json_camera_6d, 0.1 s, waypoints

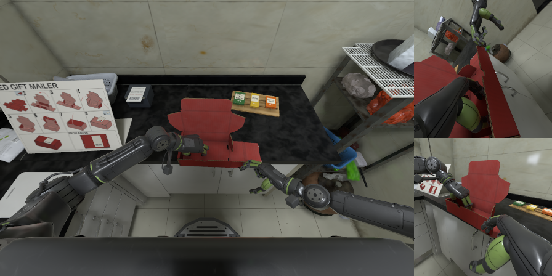R 159 161 607, -61 42 67, -29 -91 31, 75, tips 15 2 124, 24 91 125, 6 92 125, -10 40 67, -22 39 60. L -49 69 687, 1 35 94, -99 14 -4, 42, tips 15 -18 124, 24 -75 125, 6 -75 125, -10 -40 66, -21 -39 59. Base. Head 0 55. Camera 1413, 0 -57 -82
{"right": {"position": [0.159, 0.161, 0.607], "rotation": [-0.735, 0.002, -0.679, -0.289, -0.905, 0.311], "gripper": 0.075, "thumb": [0.015, 0.002, 0.124], "index": [0.024, 0.091, 0.125], "middle": [0.006, 0.092, 0.125], "ring": [-0.010, 0.040, 0.067], "little": [-0.022, 0.039, 0.060]}, "left": {"position": [-0.049, 0.069, 0.687], "rotation": [0.141, 0.928, -0.345, -0.990, 0.137, -0.037], "gripper": 0.042, "thumb": [0.015, -0.018, 0.124], "index": [0.024, -0.075, 0.125], "middle": [0.006, -0.075, 0.125], "ring": [-0.010, -0.040, 0.066], "little": [-0.021, -0.039, 0.059]}, "base": [0.000, 0.000, 0.000], "head": [0.002, 0.960]}

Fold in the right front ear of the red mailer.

{"right": {"position": [0.162, 0.138, 0.620], "rotation": [-0.735, -0.004, -0.678, -0.287, -0.904, 0.316], "gripper": 0.075, "thumb": [0.015, 0.001, 0.124], "index": [0.024, 0.092, 0.125], "middle": [0.006, 0.092, 0.125], "ring": [-0.010, 0.040, 0.067], "little": [-0.021, 0.039, 0.060]}, "left": {"position": [-0.051, 0.076, 0.696], "rotation": [0.141, 0.925, -0.354, -0.990, 0.141, -0.026], "gripper": 0.026, "thumb": [0.018, -0.024, 0.125], "index": [0.024, -0.075, 0.126], "middle": [0.006, -0.075, 0.125], "ring": [-0.010, -0.040, 0.066], "little": [-0.022, -0.039, 0.058]}, "base": [0.000, 0.000, -0.001], "head": [0.015, 0.956]}
